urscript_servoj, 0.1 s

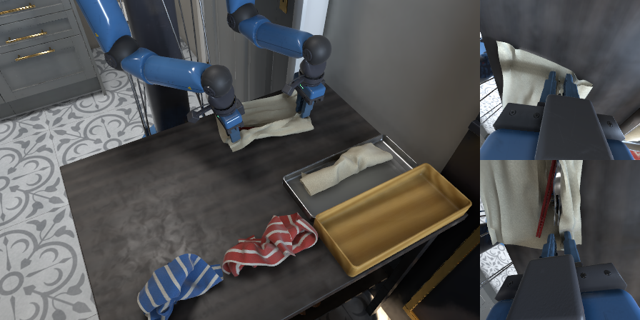R joints -30 10 93 13 -100 -58, 422 41 28, -8 21 -97, 100 2 -7, 18. L joints 10 2 102 -1 -108 80, 425 280 23, -7 0 -100, 100 1 -7, 18. Torso joints 650. Base. Camera 1104 -284 790, -58 30 -76, 46 89 -1
servoj([-0.5289, 0.1678, 1.6216, 0.2245, -1.7429, -1.0085]) # right
rq_move(207) # right
servoj([0.1769, 0.0367, 1.7836, -0.0139, -1.8918, 1.3950]) # left
rq_move(206) # left
set_torso([0.650])
set_base([0.000, 0.000, 0.0000])

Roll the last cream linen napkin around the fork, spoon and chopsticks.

servoj([-0.5349, 0.1572, 1.6455, 0.2208, -1.7565, -1.0002]) # right
servoj([0.1842, 0.0199, 1.8089, -0.0137, -1.8956, 1.3876]) # left
